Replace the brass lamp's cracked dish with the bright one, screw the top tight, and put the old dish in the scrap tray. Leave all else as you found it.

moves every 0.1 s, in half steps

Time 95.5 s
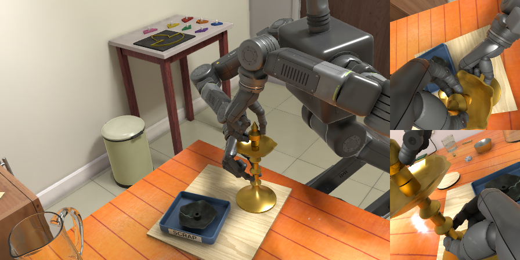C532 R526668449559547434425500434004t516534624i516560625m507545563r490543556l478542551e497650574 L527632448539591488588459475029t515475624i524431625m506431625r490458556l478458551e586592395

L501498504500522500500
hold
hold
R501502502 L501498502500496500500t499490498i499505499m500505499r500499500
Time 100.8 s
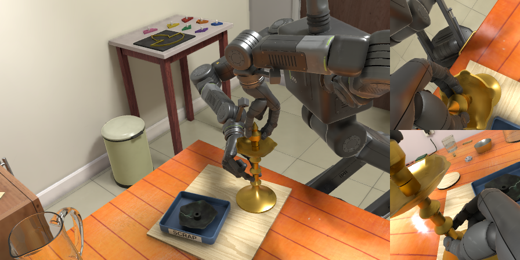C532 R526668449559546434425500433004t516534624i516560625m507545563r490543556l478542551e497650574 L528632448462591485415459466029t516475624i523432626m506432625r490459559l479460553e583572405

L503498495500628500500m500505498
L500498494500628500500t498490498r499499498l500499499e496524487
L498498494499626498500t498487497i499506499m500506498
L496498495500628500500t498486497i499507499m500507498r499499499
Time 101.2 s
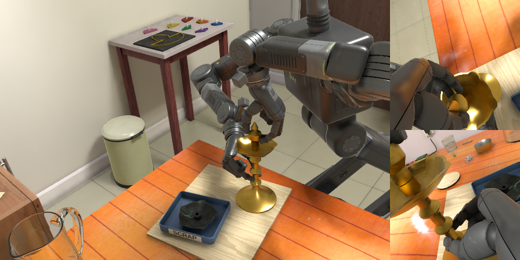C532 R526668449559546434425500433004t516534624i516560625m507545563r490543556l478542551e497650574 L528632448464591520420459544029t516475624i524432625m506432625r490458556l478458551e583577403

L495498497498628501500r500499499e504526486
L494498500498628501500
L492498502498626501500
L492498502500628500500t498489497r500499500
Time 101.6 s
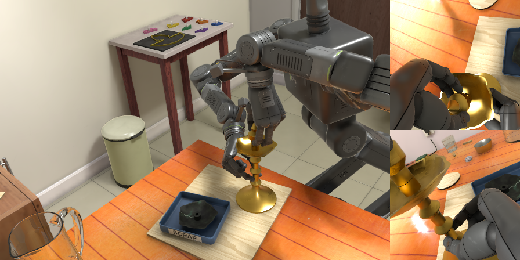C532 R526668449559546434425500433004t515534624i516560625m507545563r490543556l478542551e497650574 L527632447493591540483459590028t516475624i524431625m506431625r490457556l478458551e584582400

L493498504500628500500t498490498i499506499m500506498e512532482
L493498506501628502500t498491498e508534485
L495498510501626502500e509530487
L495500512499628502500t497492498e507526490
